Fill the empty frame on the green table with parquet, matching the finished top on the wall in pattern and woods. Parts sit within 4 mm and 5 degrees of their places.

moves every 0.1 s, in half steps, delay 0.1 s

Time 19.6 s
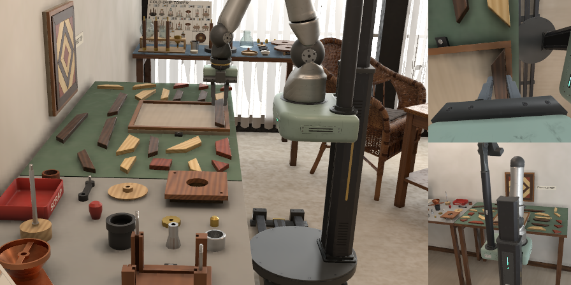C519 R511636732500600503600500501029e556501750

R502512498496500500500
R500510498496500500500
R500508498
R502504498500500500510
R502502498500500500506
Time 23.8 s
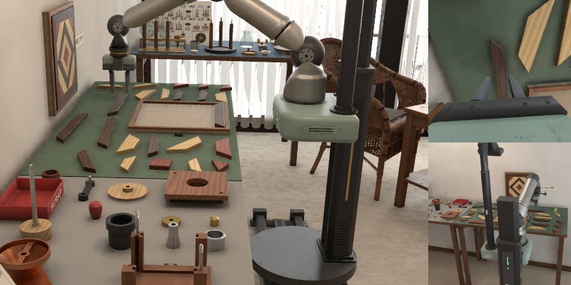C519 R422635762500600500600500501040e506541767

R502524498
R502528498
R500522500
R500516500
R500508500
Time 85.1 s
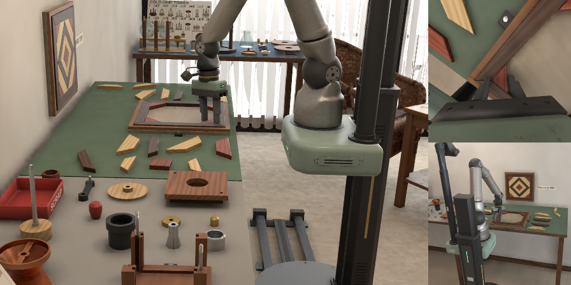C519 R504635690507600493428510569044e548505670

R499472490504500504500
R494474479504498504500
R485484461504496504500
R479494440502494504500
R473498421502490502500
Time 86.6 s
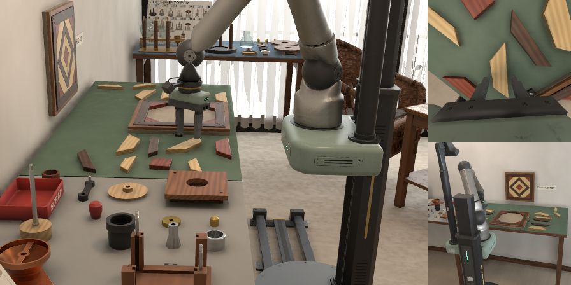C519 R489635645500600500417500555050e551510649

hold
hold
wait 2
R500512502
R500524502
R500526500
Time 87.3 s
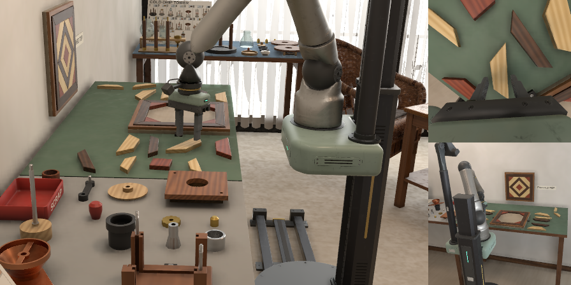C519 R489638645500600500417500555050e549511648

R502522500
R500516500
R500510500
hold
hold
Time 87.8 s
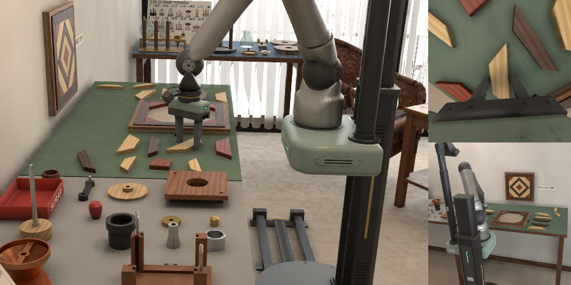C519 R489641645499600500417500555050e547512647

R500500500500500500460
R500500500500500500460
R500500500500500500460
R500500500500500500490
R500500500500500500490
R500500500500500500490
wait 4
R500482500
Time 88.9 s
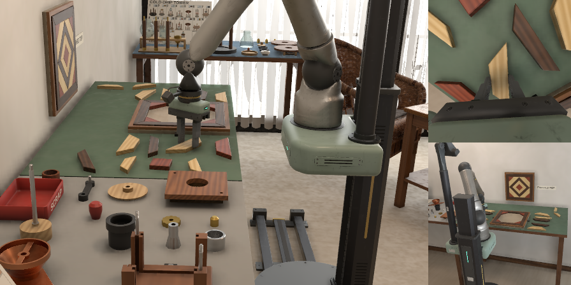C519 R489641645499600500417500555039e547512647

R500462502
R501456512500496500500
R502460526500490498500
R503476552500478500500
R507490579500464500500
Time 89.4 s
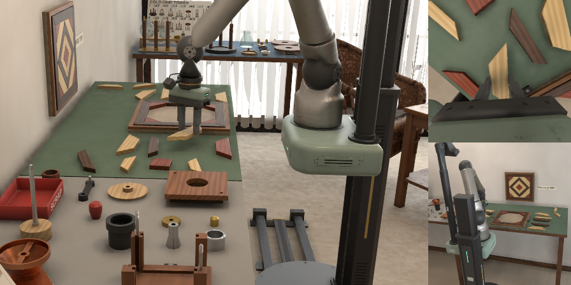C519 R490631654499600499410500544039e552507654

R509496601500452500500
R510494617502444500500
R509496623502442500500
R511500625500442500500
R511502625500440500500
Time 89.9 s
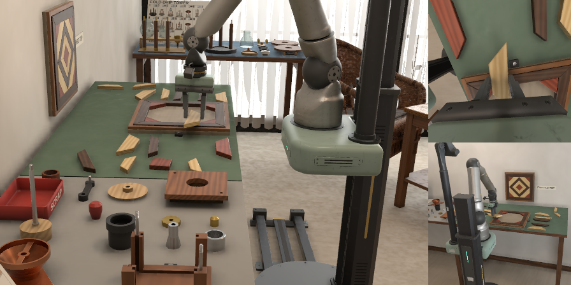C519 R493631687499600499400499492039e551504670

R511502623502440500500
R509504623502440498500
R509508623502440498500
R510508613500446500500
R509506599500454500500
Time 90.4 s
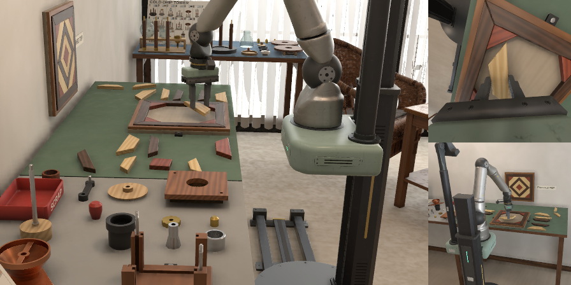C519 R496632720500600499419500442039e546506685

R508506575502464500500
R504506551502474500500
R502504528500486500500
R501500516500494500500
hold
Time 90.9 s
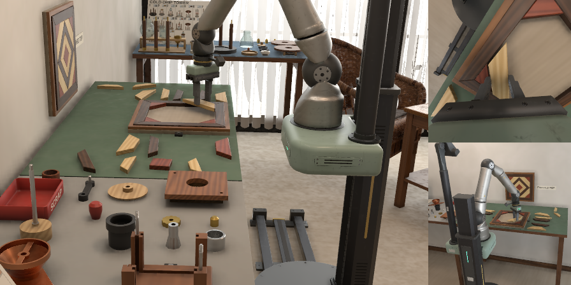C519 R497633730500600500430500429039e543507692

hold
hold
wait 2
R500504500
R500508500504500498500
R498510500506500495500
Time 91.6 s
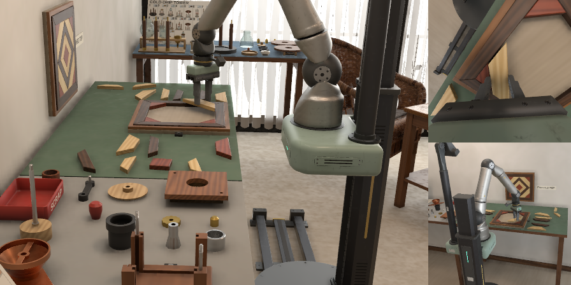C519 R497634730501600501430501429039e543508692

R498510500507500493500
R500510500507500493500
R502510500506500495500
R502510502504500496500
R504508504
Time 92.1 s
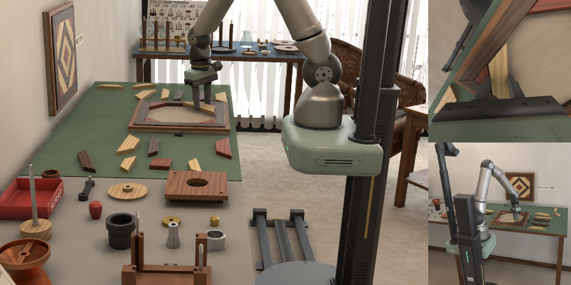C519 R497637731507600507430509429039e538510689

R504504502
R502502500500500500510
R500500500500500500506
hold
hold
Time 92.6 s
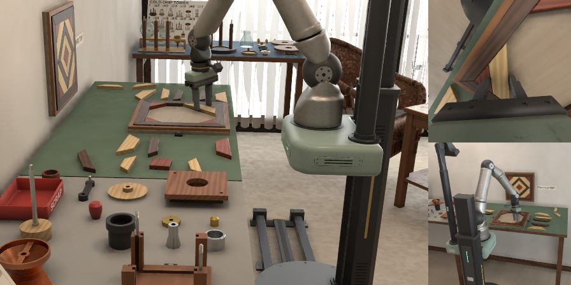C519 R497637731507600507430509429045e538510689

hold
hold
R500488500
R500476502498500502505
R503472510496504504500
R506474523498508504500
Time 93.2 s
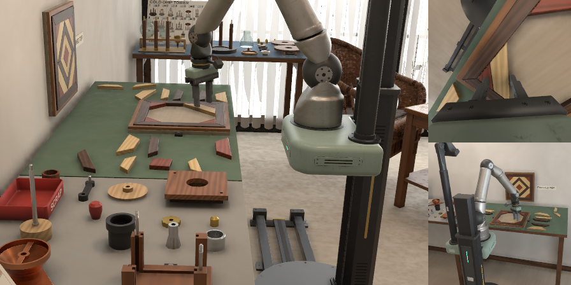C519 R498632733505600505429507430050e541508690

R512484541498518504500
R521494562498528504500
R527498585498538504500
R532498599498546504500
R533502603498548504500
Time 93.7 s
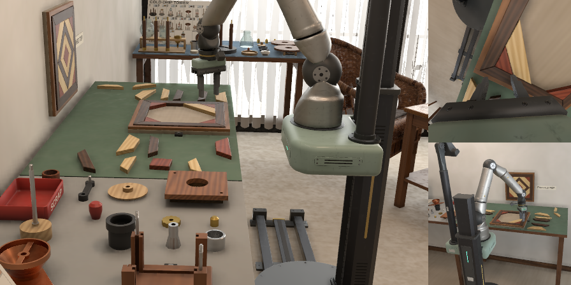C519 R503631751503600502411503454050e541509698

R533506601498548504500
R530510593500544504500
R527514583500538504500
R521514562500528502500
R514510543500520500500
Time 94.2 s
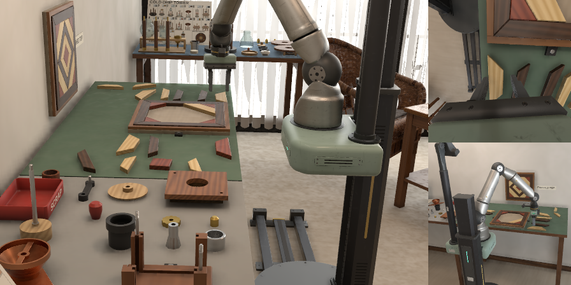C519 R512634776500600499400500492050e537516711

R506506525500510500500
R503502512500504500500
R502502504
hold
R500500500
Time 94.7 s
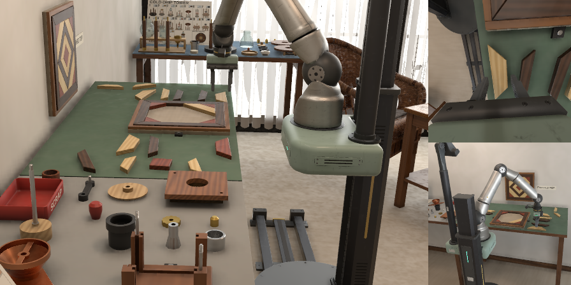C519 R512635778500600499400500495050e535517714

hold
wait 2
R500512500e490506499
R500524500500502500500
R500528500
R500522500
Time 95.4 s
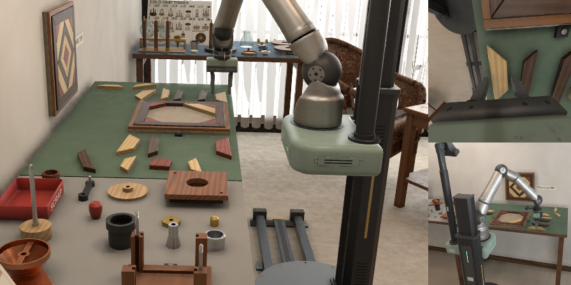C519 R512639778500600499400500496050e533519715

R500516500
R500508500
hold
hold
R500500500502500500460
R500500500500500500460
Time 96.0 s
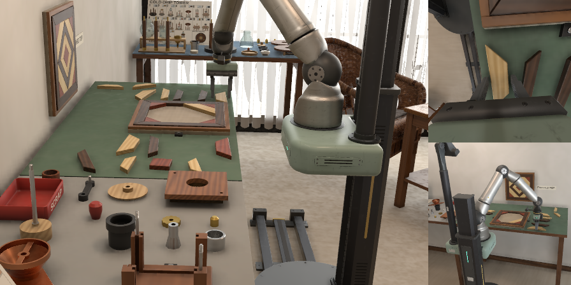C519 R512641778500600499400500496050e532520715

R500500500500500500460
R500500500500500500490
R500500500500500500490
R500500500500500500490
hold
hold
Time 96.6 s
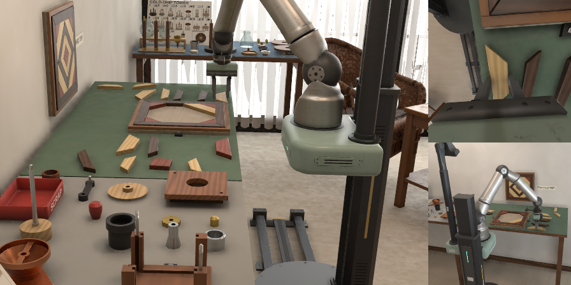C519 R512641778500600500400500496039e532520715

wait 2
R500482500
R498464500
R493456491500502500500
R482460480500508500500
R465476465500516500500
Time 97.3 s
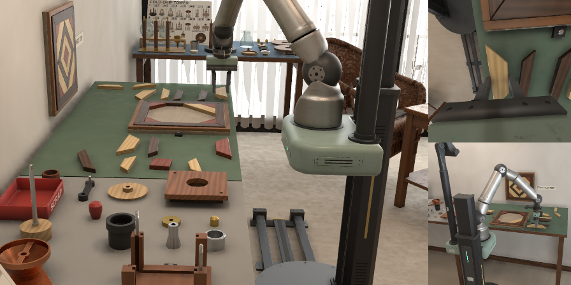C519 R510632776500600500400500499039e535516710

R446492449500524500500
R428496432500534500500
R419494419500540500500
R413496414500540500500
R413500414500542500500
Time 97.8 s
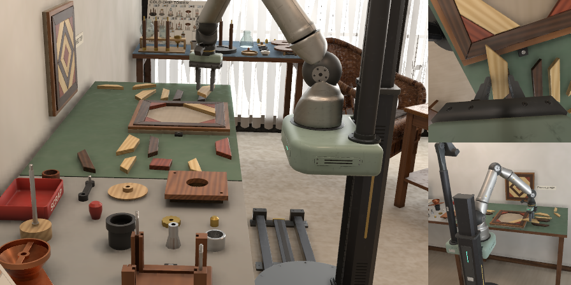C519 R491630757500600500405500531039e529517696

R413504416500542500500
R415508416498542502500
R422508423498538502500
R432508432500532500500
R446508447500524500500
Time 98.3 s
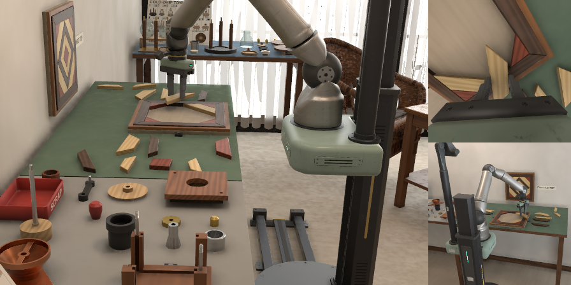C519 R470632737500600500421500561039e520523681

R463506465500518500500
R479502482500510502500
R491502491500504502500
R496500496
hold
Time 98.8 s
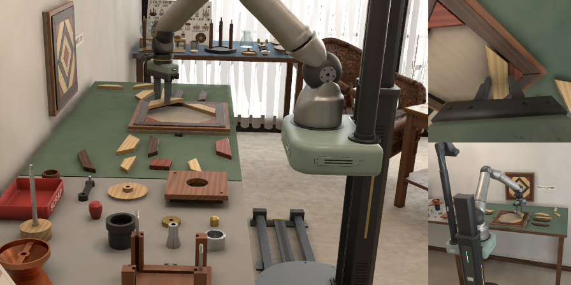C519 R463633730499600500429500570039e518525677

hold
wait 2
R502502500
R502506500504500502500
R502510500506500505500
R500510498505500506500
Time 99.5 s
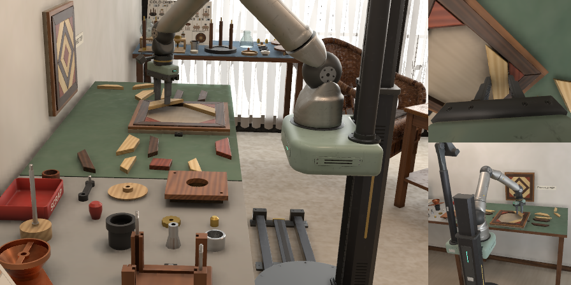C519 R463634730498600502429497570039e518525677

R500510500507500507500
R500510502506500505500
R498510504504500504500
R497510506
hold
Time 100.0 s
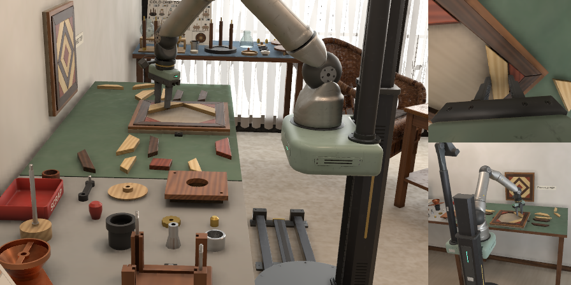C519 R463637731493600506429491570039e518525676

R498502500500500500510
R500500500500500500506
hold
hold
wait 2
R500488500
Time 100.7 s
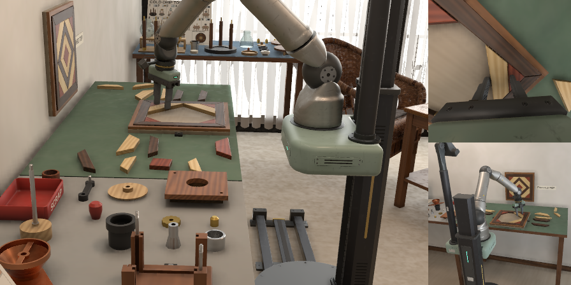C519 R463637731493600506429491570045e518525676

R498476502498500498505
R495472510496498496500
R490474523496494496500
R482484547498488496500
R470494570498480496500
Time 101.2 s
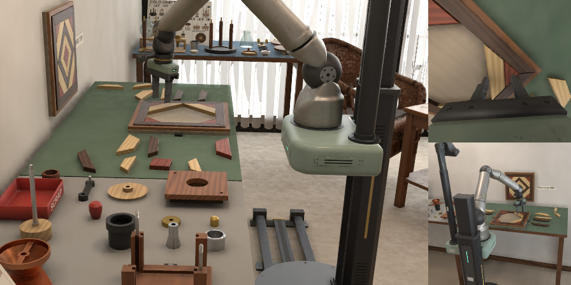C519 R461631734496600504426494567050e518525680

R460498591496474496500
R457498607498468498500
R454502610498466498500e461566585
R452508608496468498500
R457514601498470498500
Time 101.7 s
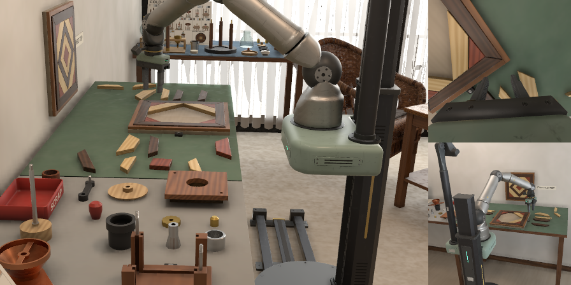C519 R450631761499600501411499545050e507542702

R464514589500474500500
R470512566500480500500
R480510546500486500500
R488506527
R493504513500498502500
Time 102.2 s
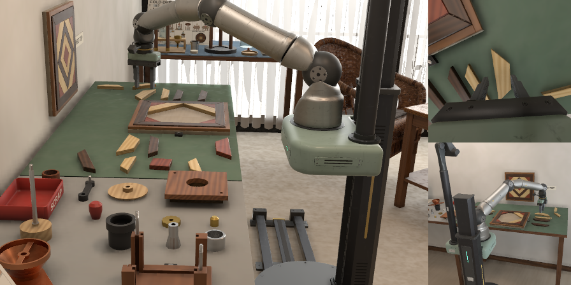C519 R441634781500600500404500526050e505558719

R498502504500498502500
hold
hold
hold
hold
R500512500
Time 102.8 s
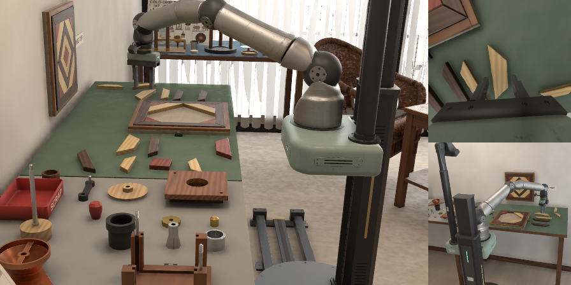C519 R441635782500600500403500525050e505558720

R498524500
R498528500
R500522500
R502514500
R500508500
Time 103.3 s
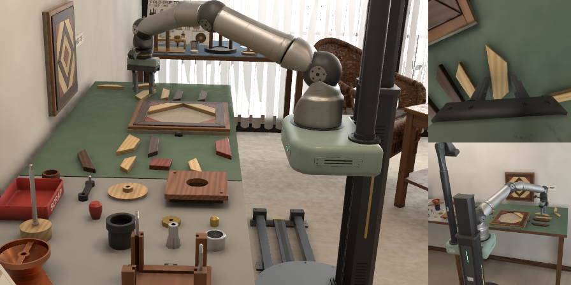C519 R441640782500600500403500525050e504560720

hold
hold
R500500500500500500460
R500500500500500500460
R500500500500500500461
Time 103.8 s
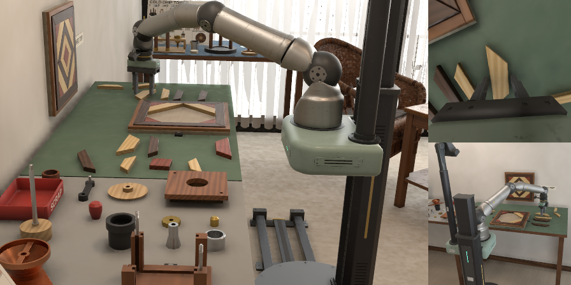C519 R441641782500600500403500525039e504560720

hold
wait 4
R500482500
R500464498
R503456490500498500500
R506460478500492500500
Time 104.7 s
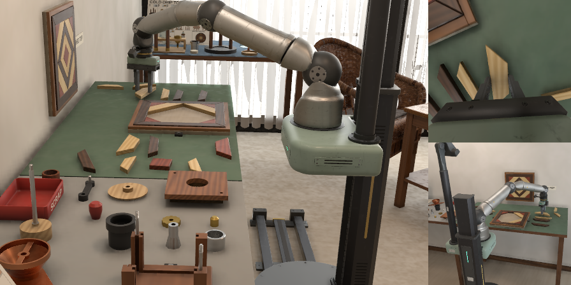C519 R441635781499600500403500525039e505557719

R512474455500484500500
R518488433500478498500
R524494412500470498500
R527494400500464500500
R529496392500462500500
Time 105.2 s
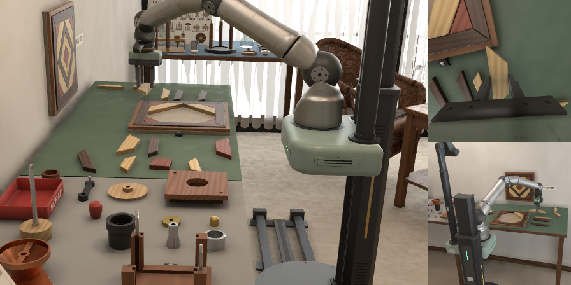C519 R446631764500600500400500504039e509540703

R529498392500462498500
R529500392500462498500e530448436
R529500392498462500500e531454442
R527502392498460500500
R527504394500460498500
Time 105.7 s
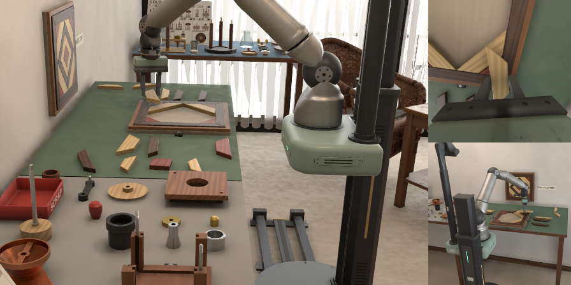C519 R454631731499600499407499464039e518525687

R529504392500462498500
R529506394500462500500
R526506404500466500500
R522506414498470498500
R518504435498478498500
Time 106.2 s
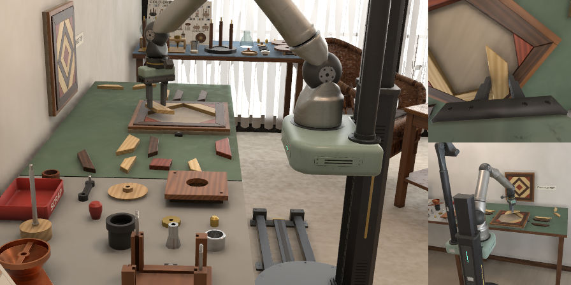C519 R462632703500600500425500434039e527517677

R512504457500486500500
R506502474500492500500
R503500486500496500500
R502500496500498500500
R500500500
